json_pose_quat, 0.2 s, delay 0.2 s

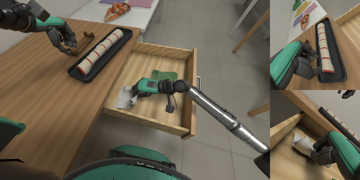R 410 73 779, 4 41 -91, 9 91 41, 0, tips 15 42 123, 20 57 126, 3 55 125, -13 51 122, -28 52 109. L 436 332 1010, 8 -1 -100, -100 0 -8, 26, tips 15 -26 124, 21 -68 125, 4 -67 125, -13 -68 122, -28 -70 109. Base. Head 11 49. Camera 138 16 1260, 53 13 -84, 20 -98 -3
{"right": {"position": [0.410, 0.073, 0.779], "rotation": [0.011, 0.051, 0.976, 0.211], "gripper": 0.000, "thumb": [0.015, 0.042, 0.123], "index": [0.020, 0.057, 0.126], "middle": [0.003, 0.055, 0.125], "ring": [-0.013, 0.051, 0.122], "little": [-0.028, 0.052, 0.109]}, "left": {"position": [0.436, 0.332, 1.010], "rotation": [0.026, -0.705, 0.708, -0.029], "gripper": 0.026, "thumb": [0.015, -0.026, 0.124], "index": [0.021, -0.068, 0.125], "middle": [0.004, -0.067, 0.125], "ring": [-0.013, -0.068, 0.122], "little": [-0.028, -0.070, 0.109]}, "base": [0.000, 0.000, 0.000], "head": [0.200, 0.850]}

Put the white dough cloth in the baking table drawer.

{"right": {"position": [0.410, 0.067, 0.771], "rotation": [0.011, 0.051, 0.982, 0.179], "thumb": [0.018, 0.061, 0.114], "index": [0.020, 0.042, 0.119], "middle": [0.004, 0.049, 0.122], "little": [-0.028, 0.053, 0.109]}, "left": {"thumb": [0.015, -0.026, 0.125], "little": [-0.027, -0.070, 0.109]}}
